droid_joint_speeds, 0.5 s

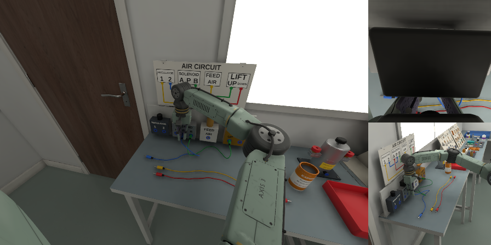R joints 8 101 -84 82 101 -98 57, 699 324 69, 0 0 -100, 32 -95 0, 12. Torso joints 568. Base. Camera 232 44 517, 72 41 -55, 50 -87 0

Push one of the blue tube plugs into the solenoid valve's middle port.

[-0.04, 0.00, -0.01, -0.09, -0.03, 0.00, -0.05, 1.00, 0.000, -0.001, 0.000, 0.000]
